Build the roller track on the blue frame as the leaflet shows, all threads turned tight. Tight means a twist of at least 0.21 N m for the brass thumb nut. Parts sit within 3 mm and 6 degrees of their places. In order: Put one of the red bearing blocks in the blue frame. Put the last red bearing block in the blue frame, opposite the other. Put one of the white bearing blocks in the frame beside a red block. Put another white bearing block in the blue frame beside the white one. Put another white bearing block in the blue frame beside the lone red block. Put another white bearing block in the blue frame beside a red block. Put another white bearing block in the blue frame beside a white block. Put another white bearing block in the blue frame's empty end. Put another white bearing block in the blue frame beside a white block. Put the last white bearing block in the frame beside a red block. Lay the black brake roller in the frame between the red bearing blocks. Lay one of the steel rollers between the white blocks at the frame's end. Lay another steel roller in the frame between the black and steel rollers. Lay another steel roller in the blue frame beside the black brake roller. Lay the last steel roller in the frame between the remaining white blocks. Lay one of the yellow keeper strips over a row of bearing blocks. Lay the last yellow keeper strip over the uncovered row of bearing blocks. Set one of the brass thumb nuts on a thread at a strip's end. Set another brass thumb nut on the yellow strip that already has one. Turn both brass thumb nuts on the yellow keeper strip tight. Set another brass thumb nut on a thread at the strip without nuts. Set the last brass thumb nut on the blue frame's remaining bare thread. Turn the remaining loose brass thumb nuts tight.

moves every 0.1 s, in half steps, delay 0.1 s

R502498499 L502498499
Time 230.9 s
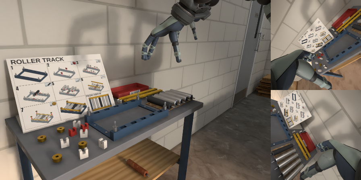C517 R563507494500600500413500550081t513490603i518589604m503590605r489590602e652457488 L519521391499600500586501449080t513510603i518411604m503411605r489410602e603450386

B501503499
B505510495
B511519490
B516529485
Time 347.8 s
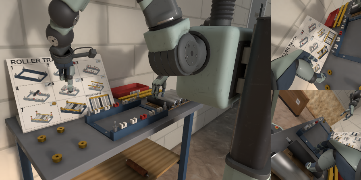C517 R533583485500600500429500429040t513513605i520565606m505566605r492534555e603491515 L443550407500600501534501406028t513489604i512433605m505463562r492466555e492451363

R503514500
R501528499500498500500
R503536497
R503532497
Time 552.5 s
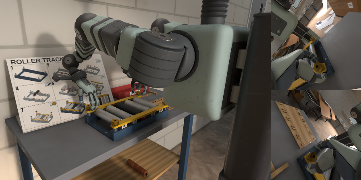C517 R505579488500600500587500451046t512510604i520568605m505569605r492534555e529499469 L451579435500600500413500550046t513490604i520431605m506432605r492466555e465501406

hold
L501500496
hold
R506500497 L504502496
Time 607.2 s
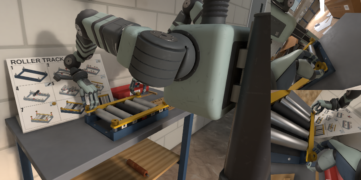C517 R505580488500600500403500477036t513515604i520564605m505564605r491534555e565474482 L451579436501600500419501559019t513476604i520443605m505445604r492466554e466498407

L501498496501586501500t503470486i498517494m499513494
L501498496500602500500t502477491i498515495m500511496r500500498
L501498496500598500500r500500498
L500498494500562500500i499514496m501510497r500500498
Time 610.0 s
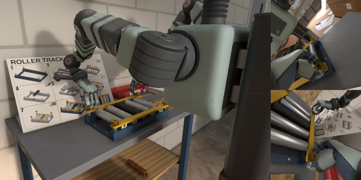C517 R505580488500600500403500477036t513515604i520564605m505564605r491534555e565474482 L451579436500600500415500553022t513478604i520443606m505444605r492466555e464499405

L501500496500538500500t502481494i499511497m500509496r500500498
L500500497500572500500t504469486i498517494m499515493
L500498497500596500500t504466484i497519493m499517492r500500497
L500498497500604500500t504466483i497520492m499517492
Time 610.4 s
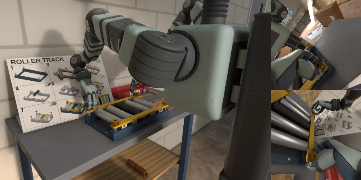C517 R505580488500600500403500477036t513515604i520564605m505564605r491534555e565474482 L452580436500600500440501580018t513476603i521444605m505446604r492466554e471497410

L500498494501582499500t504468484r500500498
L499498496501542499500t503470486i498519493m500515493r500500498
Lt503473488i497518494m501513494r500500498
Lt502476490i497515495m501511495r500500498
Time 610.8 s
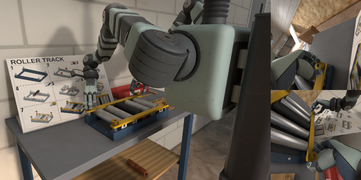C517 R505579488500600500403500477036t513515604i520564605m505564605r491534555e565474482 L452580436501600499483501599017t512476604i521444605m504447604r492466551e484492415

Lt503479492i497513496m501510496r500500498
L499498496501500501500t501489497i499507498m500505498r500500499
L497498497501502501500t500499500i501500500m499501500r500500501
L497498497501500501500t500500499m499500500
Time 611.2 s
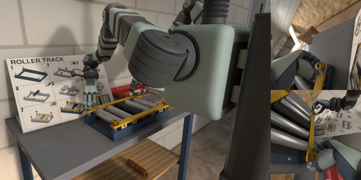C517 R505580488500600500403500477036t513515604i520564605m505564605r491534555e565474482 L452579436501600500484500599019t512477604i520444605m505446605r492466549e484492415

L500498497500492500500t500500499i501499500m499500500
L500500497500464500500m500500499
L500500497500424500500t501500500i500499500m500499499
L500500497500394500500t501504500i500495499m500496499
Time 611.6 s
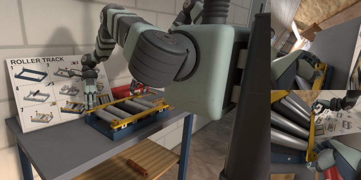C517 R505580488500600500403500477036t513515604i520564605m505564605r491534555e565474482 L452579436500600500459500591023t512478603i521442605m504444605r492466550e478494413

L500500497500384500500t501509501i499491500m501492500r500500503e405530447
L501500496500408500500t501508501i499491500m501492500r500500504
L501498496500454500500t500504500i499497500m501495500
Lt500501500i499501500m501499500r500500502
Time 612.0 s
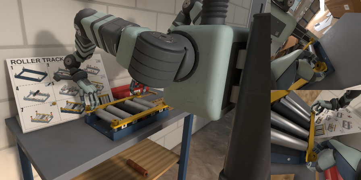C517 R504580488500600500403500477036t513515604i520564605m505564605r491534555e565474482 L451580435500600500414500551038t513486604i520434605m505436605r492466553e464498405

L504498499t500499500i500503500r500500501
Lr500500501
Li500501500
Lt500499500i500502500m500501500
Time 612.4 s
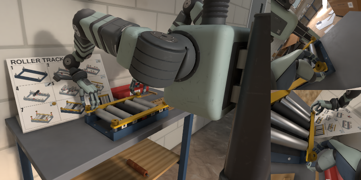C517 R505580488500600500403500477036t513515604i520564605m505564605r491534555e565474482 L451579436500600500413500550036t513485604i520436605m506436605r492466555e463498404

L501498496500502500500t500495500i500505500m500504500
L503498497500504500500t500492500i500508500m500508500
L503500497500504500500t500490500i500505500m500510500
L503500497500506500500t500496500i500505500m500504500
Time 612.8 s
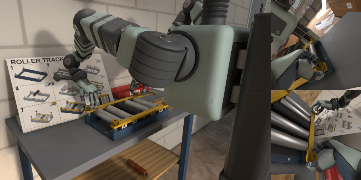C517 R505580488500600500403500477036t513515604i520564605m505564605r491534555e565474482 L451579436500600500414500552025t513480604i520442605m506441605r492466555e464498404

L501500496500510500500t500501500i500501500m500502500
L501500496500522500500t501488496i499508498m499505498r500500499
L501500496500554500500t503473490i498514495m499512495r500500497
L500498497500586500500t504464483i497519493m499516492
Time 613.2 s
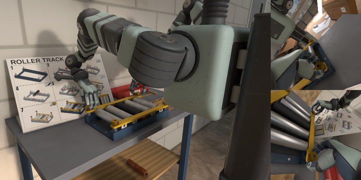C517 R505580488500600500403500477036t513515604i520564605m505564605r491534555e565474482 L451580436501600500427501568019t513477604i520444605m505446604r492466554e469497408

L500498497501602501500
L501498496501598499500i497520492m500516492r500500498
L500498494500562500500t504468484m500515493r500500498
L499498496500524500500t503470486i498519493m500514494r500500498
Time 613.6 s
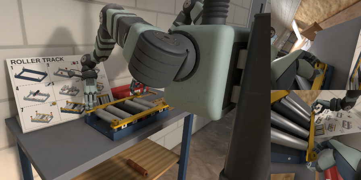C517 R505580488500600500403500477036t513515604i520564605m505564605r491534555e565474482 L452580436500600499482501598018t513476604i519444605m505446604r492466551e484492415

Lt502473488i499517494m499512495r500500498
Lt502475490i500516495m499511496r500500498
Lt502482494i500512497m500508497
L499498496501500501500t501494498i499504499m501503499r500500501
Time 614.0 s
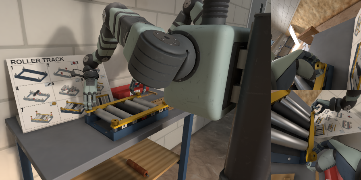C517 R505580488500600500403500477036t513515604i520564605m505564605r491534555e565474482 L452580436501600500484501599018t512476604i521444605m504446605r492466549e484492415

L499498496501502501500t501500500i498500500m501500500
L499498496500496500500t501500500i498499500
L500498497500482500500t501500500i499499500m500499500
L500500497500444500500t501500500i499499500
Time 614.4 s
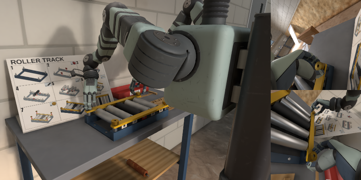C517 R505579488500600500403500477036t513515604i520564605m505564605r491534555e565474482 L452579436500600500482500598022t512478604i519443606m505444605r492466550e484492415

L500500497501408501500t501502499i500497499m500497499
L500500497500388500500t501507500i500493500m500493500r500500502
L500500497500390500500t501508500i501491500m500491500r500500503
L501498496500430500500t500505500i501494500m500494500r500500504
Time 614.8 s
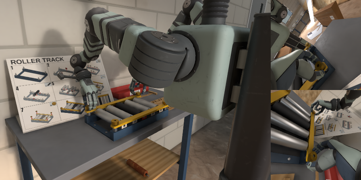C517 R505580488500600500403500477036t513515604i520564605m505564605r491534555e565474482 L451580436500600500420500559034t513484604i519436605m505438605r492466552e466498406

Li501499500m500498500
Lt499500500i501503500m500501500r500500502
L504500499500500500500
L501500499i500502500
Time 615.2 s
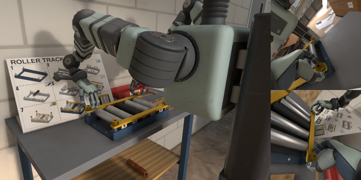C517 R505579488500600500403500477036t513515604i520564605m505564605r491534555e565474482 L451579435500600500413500550037t513486604i520435605m505436605r492466555e463499404

hold
Lt500499500i500502500m500501500
L503498497500502500500t500495500i500505500m500505500
L503498497500504500500t500492500i500506500m500508500
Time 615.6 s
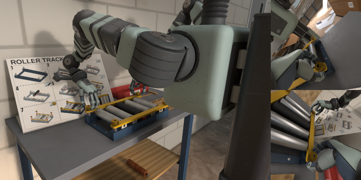C517 R505580488500600500403500477036t513515604i520564605m505564605r491534555e565474482 L451579436500600500413500550034t512485604i520438605m505437605r492466555e463499404

L503500497500506500500t500490500i500505500
L501500496500506500500t500497500i500505500
L501498496500510500500i500505500m500504500
L501498496501522499500t501488497i499507498m500505498r500500499
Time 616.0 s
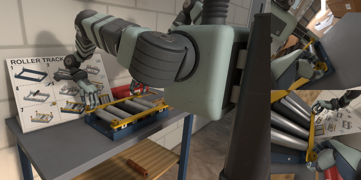C517 R505580488500600500403500477036t513515604i520564605m505564605r491534555e565474482 L451579436500600500415501553022t512479604i520443606m505444605r492466555e464499405

L500500497501554499500t503474490i498513495m499511495r500500498
L500500497500586500500t504467485i498516493m499514493
L501498496501602501500t504470486i498516494r500500498
L500498494500598500500t504469485i498519493m500515493r500500498
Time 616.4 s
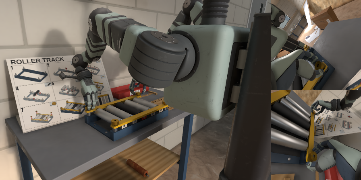C517 R505580488500600500403500477036t513515604i520564605m505564605r491534555e565474482 L452580436501600500448501585017t512475603i520444605m504446604r492466553e474497411

L500498494500564500500r500500498
Lt504470486r500500498
Lt504471487i496517494m500514494r500500498
Lt504474489i496515495m500512495r500500498
